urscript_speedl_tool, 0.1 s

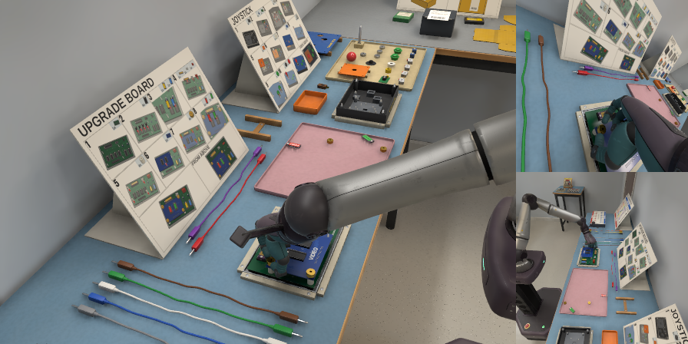R 8 663 654, 0 100 0, -38 0 93, 11, tips 18 28 106, 18 64 108, 7 45 63, -10 42 56, -22 42 51. Base. Camera 693, -2 57 82, 100 3 0

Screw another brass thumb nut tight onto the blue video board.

speedl(in_tool([-0.001, 0.004, -0.008, 0.01, -0.02, -1.74]), a=5)
rq_move(229)
set_thumb([0.000, 0.000, 0.000])
set_index([0.000, 0.000, 0.000])
set_middle([0.000, -0.003, 0.016])
set_ring([0.000, 0.000, 0.000])
set_little([0.000, 0.008, 0.031])
set_base([0.000, 0.000, 0.00])
